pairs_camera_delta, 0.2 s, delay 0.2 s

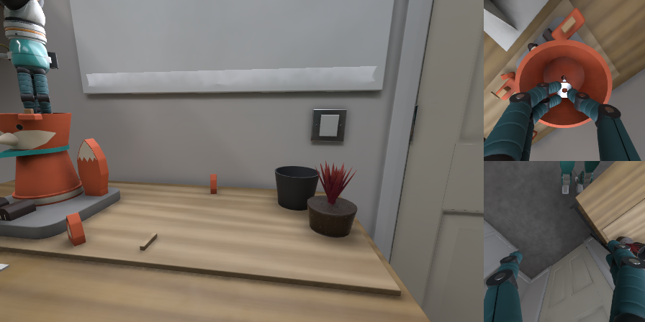R 316 -182 -15, 0 97 23, -69 -16 70, 126, tips 0 -75 146, 12 74 147, -12 74 147. L -426 -93 481, -1 98 22, -59 -18 79, 8, tips 0 13 146, 12 -13 147, -12 -12 147. Base. Head 46 13. Camera 226, 0 -97 -22

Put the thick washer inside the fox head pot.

R: position x=+0 y=+0 z=+0 | L: position x=-6 y=+14 z=-2 grip=-8 thumb thumb_x=+0 thumb_y=-10 thumb_z=-4 index index_x=+0 index_y=+9 index_z=-3 middle middle_x=+0 middle_y=+8 middle_z=-3 | base forward=+0 left=+0 turn_left=+0.0 | head pan=-0.1 tilt=+0.0
